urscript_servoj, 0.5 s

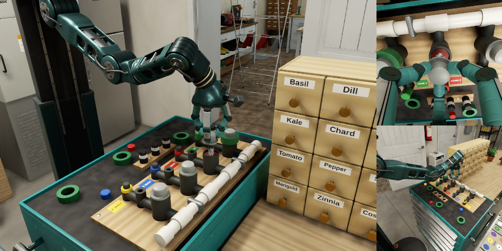R joints -11 57 55 33 -90 127, 654 172 117, -1 0 -100, -34 -94 1, 27, tips 0 -22 152, 19 11 152, -19 11 152. Torso joints 774. Base. Camera 1226 -330 504, -73 54 -42, 61 79 -4
servoj([-0.1903, 1.0007, 0.9606, 0.5842, -1.5659, 2.2252])
rq_move(209)
set_thumb([0.000, -0.022, 0.152])
set_index([0.019, 0.011, 0.152])
set_middle([-0.019, 0.011, 0.152])
set_torso([0.774])
set_base([0.000, 0.000, 0.0000])

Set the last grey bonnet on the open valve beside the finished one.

servoj([-0.1857, 1.0098, 0.9219, 0.5850, -1.5363, 2.1999])
rq_move(234)
set_thumb([0.000, -0.008, 0.146])
set_index([0.000, 0.000, 0.142])
set_middle([0.000, 0.001, 0.142])
set_base([0.000, 0.000, -0.0001])
